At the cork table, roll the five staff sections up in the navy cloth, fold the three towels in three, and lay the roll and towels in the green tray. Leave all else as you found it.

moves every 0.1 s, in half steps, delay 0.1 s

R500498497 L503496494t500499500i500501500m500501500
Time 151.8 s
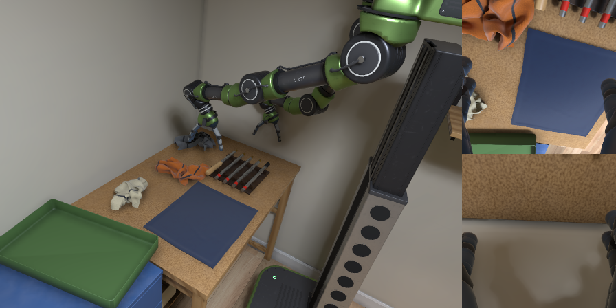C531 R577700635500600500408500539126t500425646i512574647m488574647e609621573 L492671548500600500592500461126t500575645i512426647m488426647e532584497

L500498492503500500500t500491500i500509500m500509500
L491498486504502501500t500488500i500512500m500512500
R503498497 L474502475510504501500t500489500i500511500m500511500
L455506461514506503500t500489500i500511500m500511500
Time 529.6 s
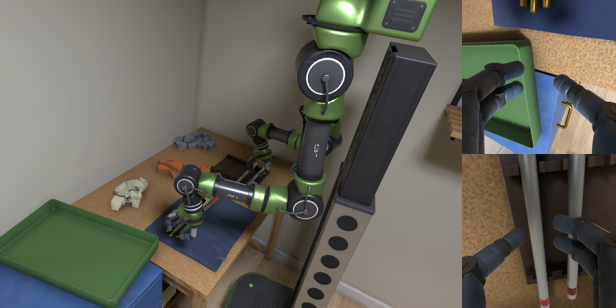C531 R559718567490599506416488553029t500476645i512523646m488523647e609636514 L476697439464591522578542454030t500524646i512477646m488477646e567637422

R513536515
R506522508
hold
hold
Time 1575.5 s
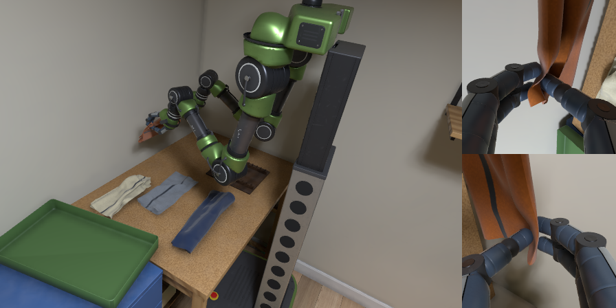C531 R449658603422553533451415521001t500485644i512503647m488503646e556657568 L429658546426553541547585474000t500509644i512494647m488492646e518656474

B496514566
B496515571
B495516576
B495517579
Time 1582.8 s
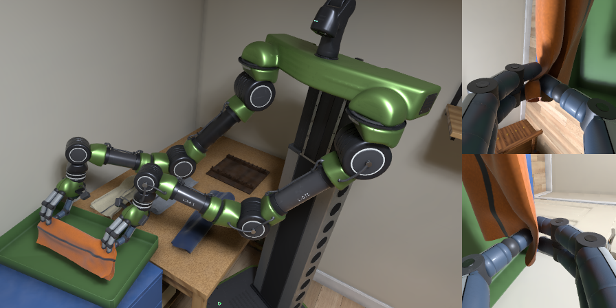C531 R373688433462558428473419449001t500485644i512503647m488503646e471661491 L428688411449558436529581550000t500507643i512494647m488492646e536665428

R472498503 L482498516503494500500
R487496501 L492498509
R496496501501498501500
hold
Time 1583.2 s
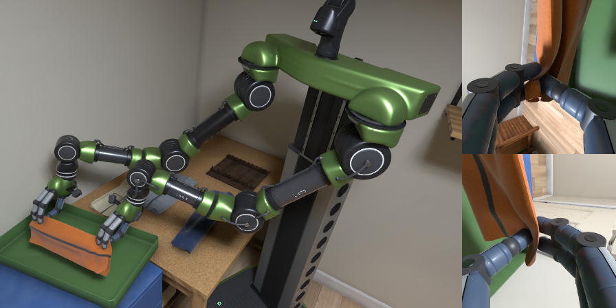C531 R368688433465559427474419447001t500485644i512503647m488503646e465655491 L424688414451558435527581552000t500507643i512494647m488492646e531660430

hold
hold
hold
hold
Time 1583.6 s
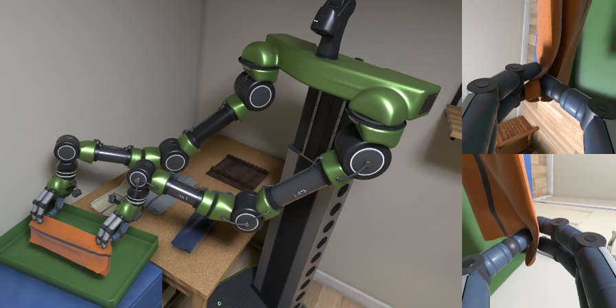C531 R368688434466559427475419447001t500485644i512503647m488503646e464654491 L424688414451558435527581552000t500507643i512494647m488492646e531660430

L504498499
hold
hold
hold
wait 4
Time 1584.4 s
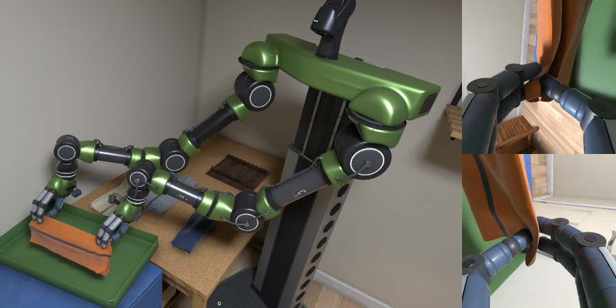C531 R368688433466559427475419447001t500485644i512503647m488503646e464654491 L424688414451558435527581552000t500507643i512494647m488492646e531660430

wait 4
R503498494 L503498497
R500500489 L501500496
R497502480 L500502492
R494504472499500501500 L500506489
R493510465 L500510486503500500500
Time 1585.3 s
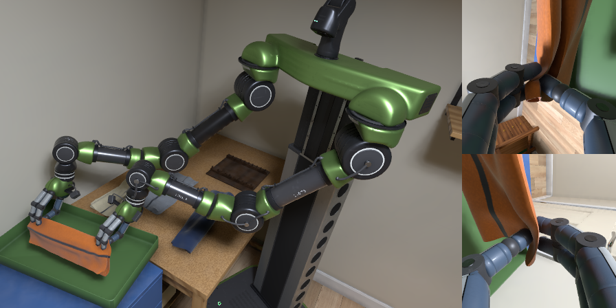C531 R367689431465559427475419447000t500485644i512503647m488503646e464654490 L424689413451558435527581552000t500507643i512494647m488492646e531660430

R491512460 L499512484
R491514460499500501500 L499514484
R493514465 L499516487501500499500
R494516472497502503500 L501520490501500499500
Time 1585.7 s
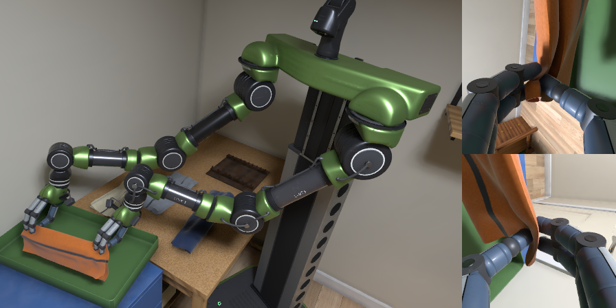C531 R365691425465558426475419448000t500485644i512503647m488503646e462650487 L423691410451559436528580553000t500507643i512494647m488492646e530660428

R497518477 L501520493
R500520483 L501522493503500500500
R500520489499500501500 L503524494
R500522494 L503526497504500499500
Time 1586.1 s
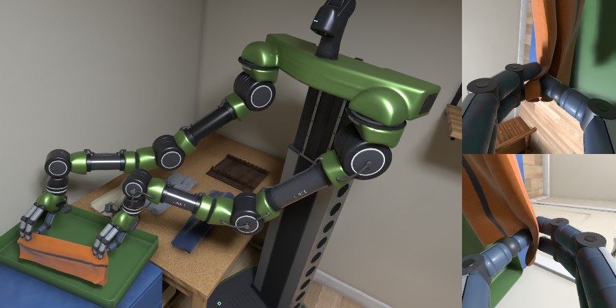C531 R364695421464557426476418449000t500485644i512503647m488503646e461648485 L422695409451560437528579554000t500507643i512494647m488492646e530660428

R501526499500500500500 L504530499504500499500
R503528503501500499500 L504532501504500499500
R506530506504500499500 L506536503504500499500
R506526508504500499500 L506532503504500499500
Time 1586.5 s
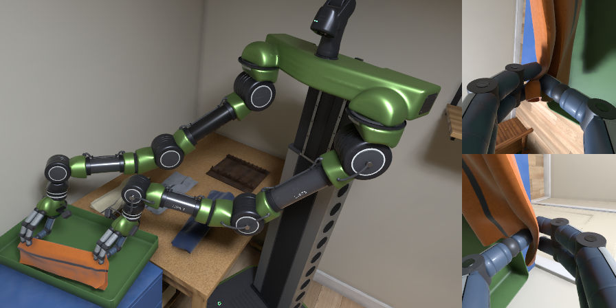C531 R364701421465557426475418448000t500485644i512503647m488503646e460646484 L422702409452562438529578556000t500507643i512494647m488492646e530660427

R507524510506500497500 L507530504506500497500
R510518516506500497500 L507522507
R510514521507500499500 L509520511504500499500
R514512528507500499500 L509514517503500497500
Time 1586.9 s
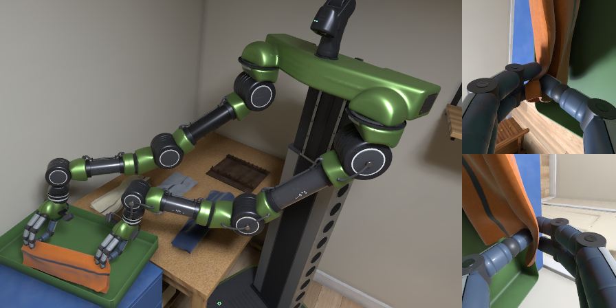C531 R364704423466560428474420446001t500485644i512503647m488503646e459646484 L423706410453564440530576558000t500507643i512494647m488492646e531660427

R516510532508500497500 L511514520503500497500
R516510535 L511512523504500499500
R516510535507500496500 L511514523504500499500
R516514535506500497500 L510514521506500497500
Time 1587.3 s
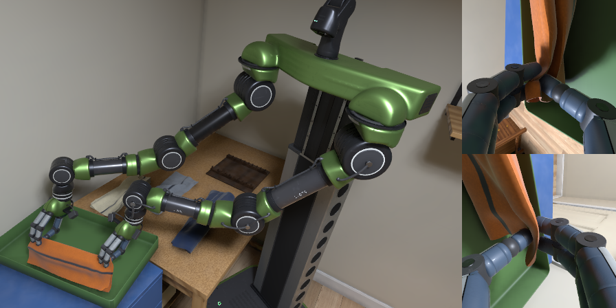C531 R366707428467563430473423443001t500485644i512503647m488503646e461649486 L424709413454566441531575559000t500507643i512494647m488492646e531660428

R514514531506500497500 L510516518
R513520530507500499500 L509518517504500499500
R511520525507500499500 L510520518504500499500
R511522523507500499500 L509520517504500499500
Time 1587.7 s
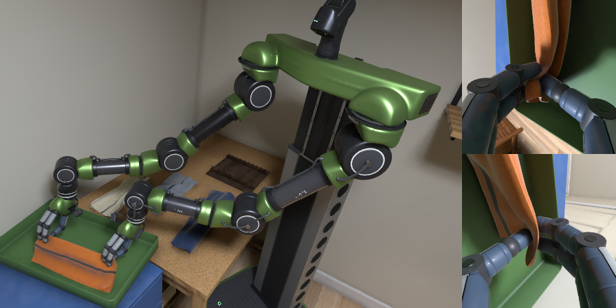C531 R368711434468567433472426440001t500485644i512503647m488503646e463653489 L425713417455568443532572561000t500507643i512494647m488492646e531661429

R511524523506500497500 L510522516506500497500
R511526523506500497500 L510524516
R511526523506500497500 L510524516504500499500
R510526521506500497500 L509524514504500499500
